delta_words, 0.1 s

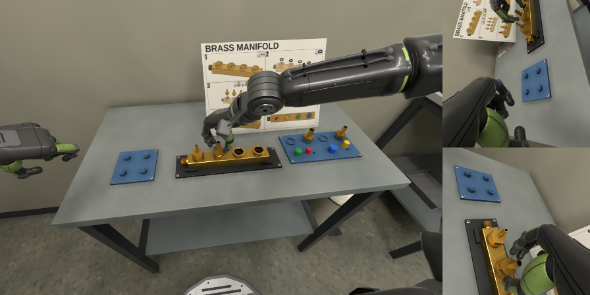R -8 380 358, 1 100 0, -78 1 62, 34, tips 15 22 124, 23 71 125, 7 71 126, -10 40 66, -22 39 60. L -368 325 245, -23 93 29, -80 0 -61, 22, tips 17 -21 106, 17 -73 107, 6 -43 74, -10 -40 66, -21 -39 60. Base. Head -7 47. Camera 1346, 0 74 68, 100 0 0

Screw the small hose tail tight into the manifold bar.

R away 2 ccw 17 close 1t500500500i500500500m500500500r500500500l500500500 L right 0 open 1t500500500i500500500m500500499r500500500l500500500 B500500500 E500500
